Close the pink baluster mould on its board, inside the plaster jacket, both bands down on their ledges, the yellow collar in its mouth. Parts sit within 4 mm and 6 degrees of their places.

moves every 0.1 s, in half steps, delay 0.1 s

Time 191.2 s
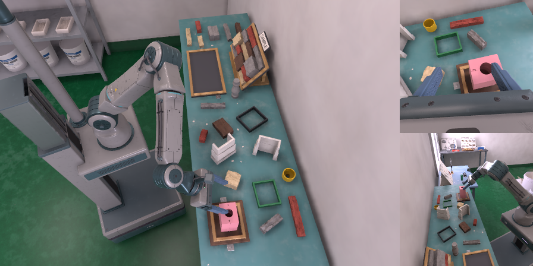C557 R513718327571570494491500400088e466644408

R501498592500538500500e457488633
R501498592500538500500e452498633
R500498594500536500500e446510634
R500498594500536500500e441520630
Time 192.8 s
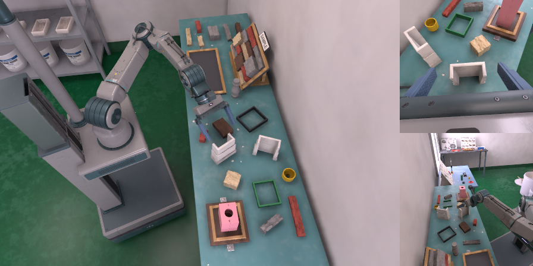C557 R512719388541569441419499442110e436686493

R500520500e506524502
Re500502500
R500502500
hold
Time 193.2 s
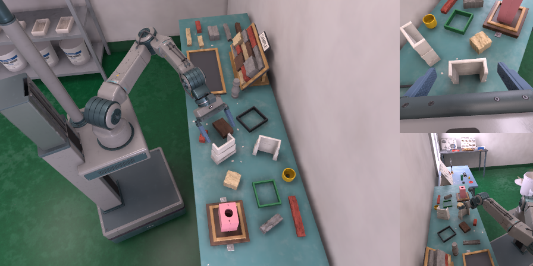C557 R512722388541570441418499442110e437693494

hold
R502512494
R505526488
R509542484
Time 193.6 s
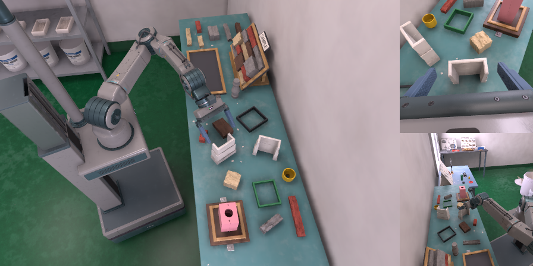C557 R513724387541570441418500442110e438693494

R512548481e522522493
R510546482e522526493
R509540487
R508528491
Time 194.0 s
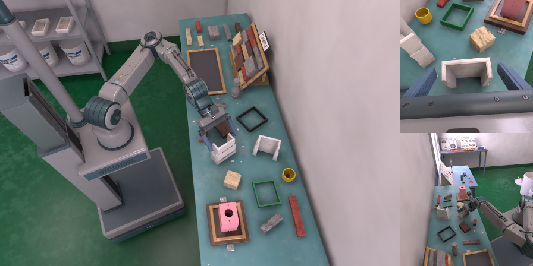C557 R515734384541570441418499442110e442697492

R505516494
R501506499
R500502500
hold
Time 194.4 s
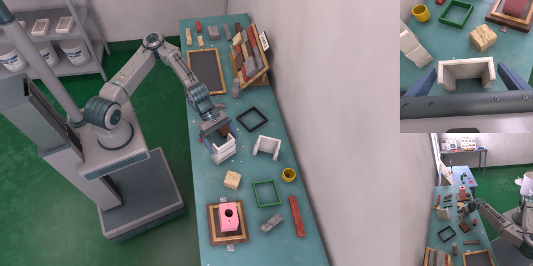C557 R516737383541570441418500442110e444699492

R500500500500500500460
R500500500500500500460
R500500500500500500460
R500500500500500500490
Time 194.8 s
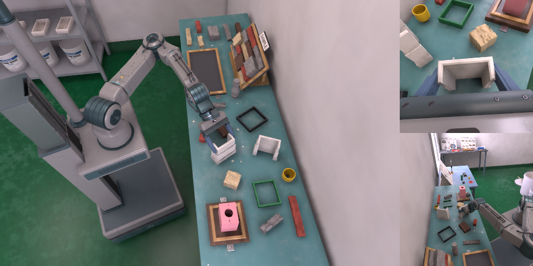C557 R516737383541570441418500442086e444699492

R500500500500500500490
R500500500500500500490
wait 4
R500486500
R500470497
R502446489500496500500
R503428479499490499500e513452482
